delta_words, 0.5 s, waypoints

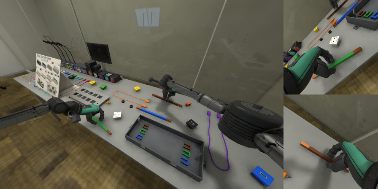R 173 450 538, 1 100 0, 59 -1 81, 21, tips 15 29 125, 24 65 125, 6 65 125, -10 40 66, -21 39 60. L -264 455 346, 1 100 0, -63 0 -78, 21, tips 15 -29 124, 24 -65 125, 6 -64 125, -10 -40 66, -21 -39 59. Base. Head 5 29. Camera 1280, -1 61 79, 100 1 0

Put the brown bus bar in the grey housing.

R down 7 tipaway 0 close 15t500510500i500493500m500493500r500500500l500500500 L down 7 near 1 tipaway 0 close 14t500493500i500508500m500508500r500500499l501500500 B500500500
